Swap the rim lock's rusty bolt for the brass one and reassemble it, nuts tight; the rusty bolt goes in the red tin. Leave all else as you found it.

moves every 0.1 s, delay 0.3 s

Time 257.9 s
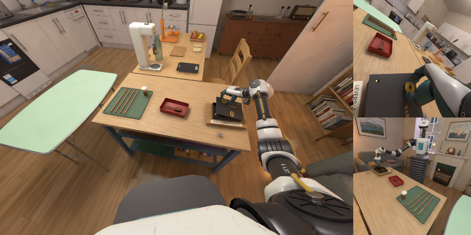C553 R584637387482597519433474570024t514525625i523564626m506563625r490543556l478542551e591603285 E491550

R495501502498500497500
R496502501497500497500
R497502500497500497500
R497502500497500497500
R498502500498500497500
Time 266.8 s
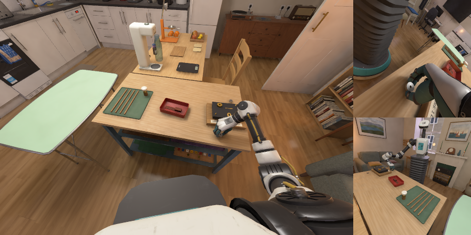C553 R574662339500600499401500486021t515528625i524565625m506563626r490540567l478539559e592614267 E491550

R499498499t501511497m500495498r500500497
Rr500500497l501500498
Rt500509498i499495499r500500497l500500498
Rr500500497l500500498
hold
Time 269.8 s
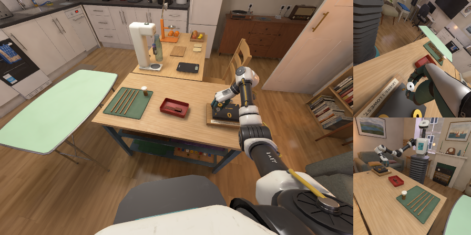C553 R570637369500600500400500493019t515530624i523565625m506563625r490543556l478542551e577600298 E491550

R499507499500498500500
R499510499
R499510499
R499510499
R499509499
R499507499
R499506499
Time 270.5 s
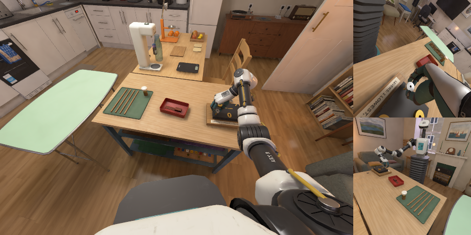C553 R570641369500600500400500491019t515530624i523565625m506563625r490543556l478542551e575600299 E491550

hold
hold
R499498499
hold
hold
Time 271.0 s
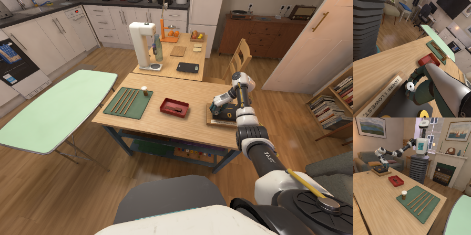C553 R570645369500600500400500491019t515530624i523565625m506563625r490543556l478542551e575600299 E491550

R499499498
R499500499500503499500
R500501499501520499500
R500500499501538500500
R500498498501552500500i499493498m499495499
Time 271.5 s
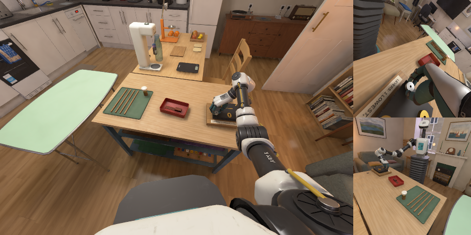C553 R570645369500600500400500491019t515530624i523565625m506563625r490543556l478542551e574600299 E491550

R500498498500556501500
R499498499500558500500
R499498499500558500500
R498498499501559500500
R498498499501559500500
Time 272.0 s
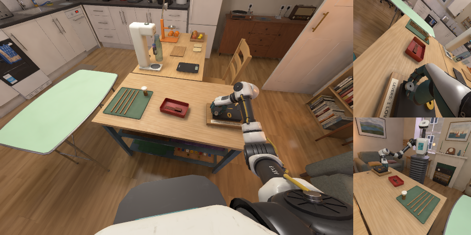C553 R570646369501600500413501549018t514531624i524565625m506562625r490543556l478542551e583611283 E491550

R498498500501559500500
R499498500500560500500
R499498500500560500500
R499498500500562500500t504514496
R499498501499565499500
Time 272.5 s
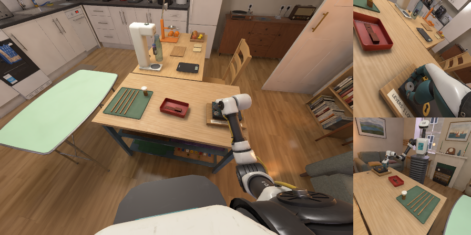C553 R570646369500600500490500600018t514530624i524564625m505562625r490543556l478542551e573623270 E491550

R499498501499567499500
R499498501499568499500
R499498501500568500500
R499498501499566500500
R500498500499557500500t503509498i500497499m500498499
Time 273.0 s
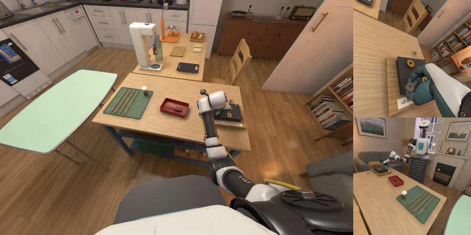C553 R571646369499600500580500560018t514529624i524564625m505561625r490543556l478542551e548624278 E491550

R500497500499534499500t501501500i500499500m500499500
R500498500t501498500i500502500m500501500
Rt502496500i500504500m500503500
R499498499499491501500t503495500i500507500m500508500r500499501l500499501
R499498499499470501500t503495500i500505500m501509499r500499502
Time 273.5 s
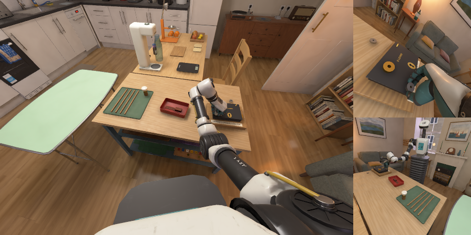C553 R571646369500600501595500470019t512529624i524563625m505562625r490543556l478542551e541609297 E491550

R499499498499449500500t501498500m501505499r500498506l501498505
R499499497500437500500m501501500r500499504l501499504
R499498498500433500500r500499507l501498504
R500498499500432500500l501499503
R499498500500434499500r500499503
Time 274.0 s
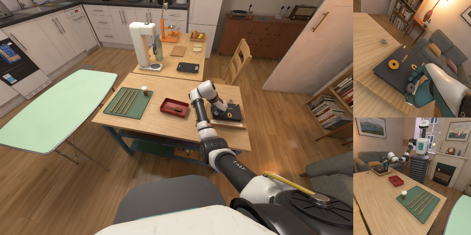C553 R571646369500600500600500501033t515522624i524570625m506571625r490542558l478540553e542615290 E491550

R499498499501435499500r500500502l500500502
R499498499501438500500
R499498499500438501500
R499498499499439501500l500501501
R499498499499439501500
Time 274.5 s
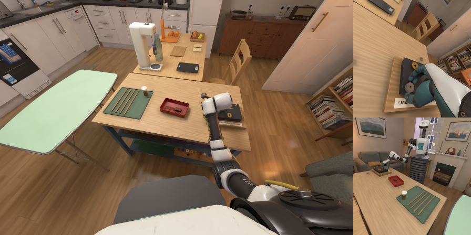C553 R571646370501600500545500589033t515523624i524570625m506570625r490540565l479538558e557626273 E491550

R499498499500441501500
R499497500500441501500l501500500
R500497500499442501500
R500497500499442501500t500505500i500497500m500495500
R500497499499444501500
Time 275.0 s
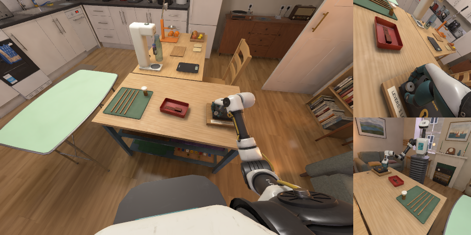C553 R570646369501600500449501586033t515523624i524570625m506570625r490540566l478539560e581618273 E491550

R499497499500445501500i500497500m500495500
R498497499500459501500t500504500i500497500m500495500
R498497498500479500500i500501500m500495500
Rt500501500m500501500
Rt500504499i500499500m500499499r500500499
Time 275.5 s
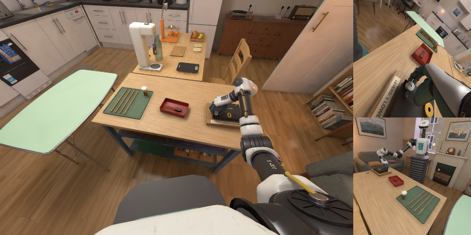C553 R570646369501600500402501519025t515527624i524568625m506566625r490540566l479539560e578604294 E491550

R500498498500514500500t501509498i499495500m500496498r500500497l500500498
R500498499500533500500t501513497i499493499m500492497l501500497
R500498498500549500500t501512497r500500497
R499498498501555500500t502513496i499493498m499491497r500500497l501501497
R499498499501558500500r500500497
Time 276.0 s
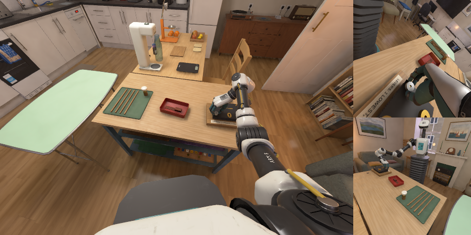C553 R570646369500600500400500492022t515529624i524567625m506564626r490540566l479539559e575602297 E491550

R498498499501559500500r500500497l500500498
R498498499501559500500m500492497r500500497l500500498
R498498500501559500500
R498498500501560500500r500501497l500501498
R499497500501561500500
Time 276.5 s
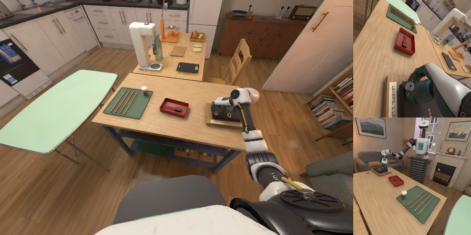C553 R570646369501600500426501567018t514531624i524566625m506562625r490540561l479540555e583616276 E491550

R499497500501562500500
R499498500500563499500m500494498r500501499l500501499
R499498500500564499500
R499498501499566499500
R499497501500568499500t504514496r499501499
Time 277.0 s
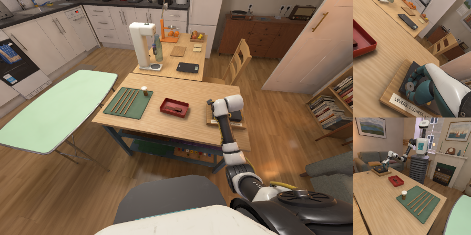C553 R570646369499600500515500599018t514530624i523565625m506561625r490541557l478541552e563626271 E491550

R499497501499567499500
R499497501500566499500
R499497501500560499500t503510497i500497499m500496498
R500497500500540499500t501503500i500499500m500499500
R500497500t501498500i500501500m500501500
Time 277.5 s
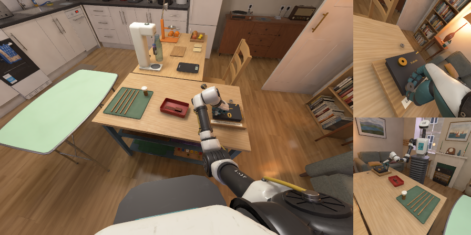C553 R571646369499600500594501534019t513529624i523564625m506561625r490542556l478542551e544619286 E491550

Rt501496500i500504500m500503500
R499498500499495500500t502495500i500506500m500506500r500500501
R499498500499474500500t502495500m500509500r500500502l500500503
R499498499500452500500t501498500m500506500r501498506l500499504
R499498497500438500500r500499504l500499503
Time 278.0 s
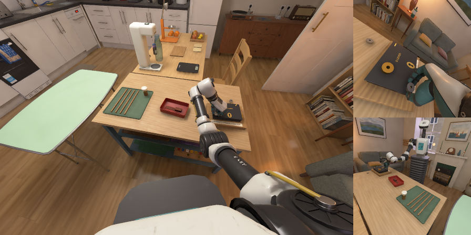C553 R571646369500600501595500468023t513527624i524565625m506563625r489542556l478542551e541609297 E491550

R500497498500433500500t501500500m501500500l501498505
R500498499500432499500r500500502
R500498500501433499500
R499498499501436500500r500500502l500500502
R499498499500437500500r500500502
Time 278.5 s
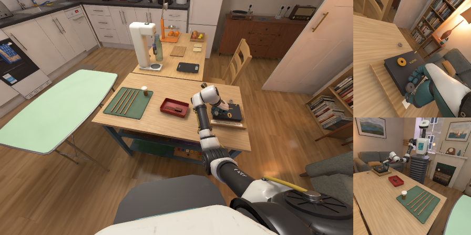C553 R571646369499600500592501539033t514523624i524570625m506571625r490541561l478540556e545621282 E491550

R498498499500438500500r500500502
R499498500500438501500r500500502
R499498500500439501500l501500500
R500498499499441501500r500499501
R499498499499442501500
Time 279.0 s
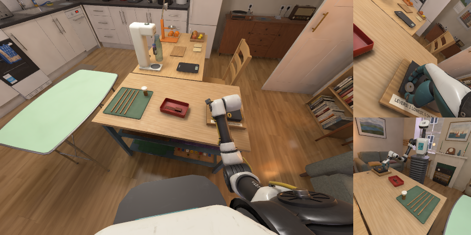C553 R571646369501600500510500599033t515523624i524570625m507571625r490541564l478539560e567625270 E491550

R499497499499441501500
R499497500500441501500t500504500i500497500m500495500
R500497500500444501500
R500497500500445501500i500496501m500495500
R499497499499456501500t500503501i500496501m500495500
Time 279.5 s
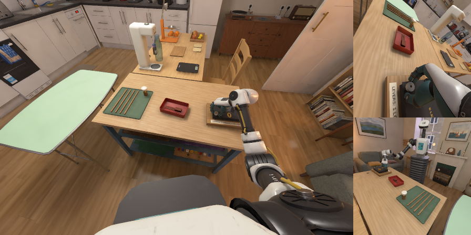C553 R570647369502600500423501563033t515523624i524570625m507571625r490540566l479539560e583614279 E491550

R498497498500475500500t500503500i500501500m500495500
Rt500504500i500501499m499500500
Rt500503499i500496499m500498499
R500497498500500500500t500508498i499492499m500496498r500501498l500500499
Rt501512497i499491499m500492497r500500497l500500497
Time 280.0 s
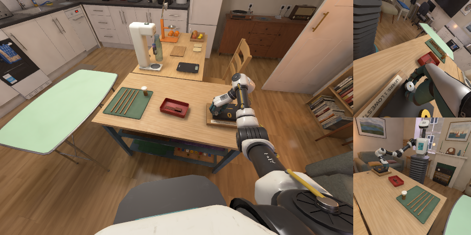C553 R570646369500600500400500492023t515527625i524566626m507564626r490540566l479539560e575601298 E491550

Rt501510497i499494498m500493497r500500497
R499498499500503500500i499495499m500494498r500500497l501500497
R500498499500520500500r500500497
R500498499500539500500r500500497l501501498
R500498498500552500500t501509498r500500497l500500498
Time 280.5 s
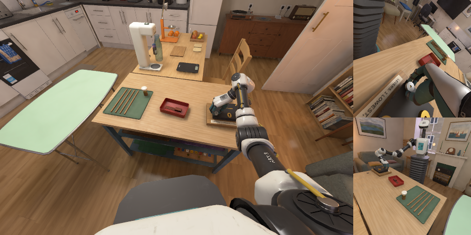C553 R570646369500600500400500491020t515529624i524564625m506563625r490540563l479539557e574601298 E491550

R500498498500556500500t501510497i499494498l500500498
R499498499500558500500t502512497i499493498m499493497r500501497l500500498
R499498499501558500500t502514497i499493498m499492497l500501498
R498498499501558500500
R499498499501560500500t502514496m500493497r499501499l500501499
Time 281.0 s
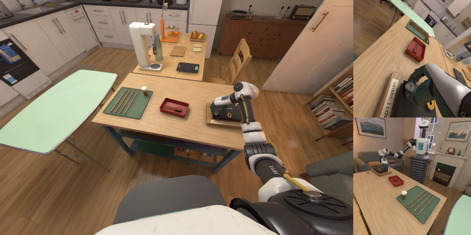C553 R570646369500600500413500549020t515529624i524564626m507563626r490540559l479540554e583611283 E491550

R499498500500561500500i499493498l500501499
R499498500500562499500
R499498500500561499500r500502499
R499498500500563499500
R499498500500565499500
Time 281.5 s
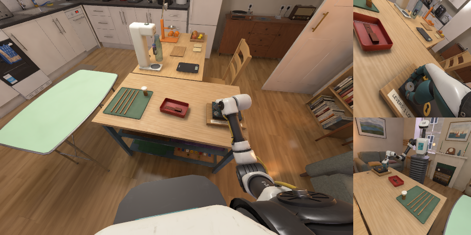C553 R570646369499600500492500600019t515529624i524563625m506563625r490541557l478541552e573623270 E491550

R499497500499567499500
R499497500499568499500
R499497501499567499500
R499497500499565499500
R499497500499555499500t502508498i500497499m500497499
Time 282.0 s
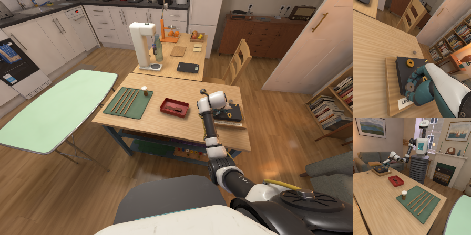C553 R571647369499600501582501558019t514528624i524562625m506562625r490543556l478542551e548624278 E491550

R499497499499533499500t501501500i500501500m500499500
Rt501498500i500502500m500501500
Rt501496500i500505500m500503499
R499498499500489500500t502494500i500507500m500507499r500499502l500499501
R499498500500467500500t501496500r500498504l500499503
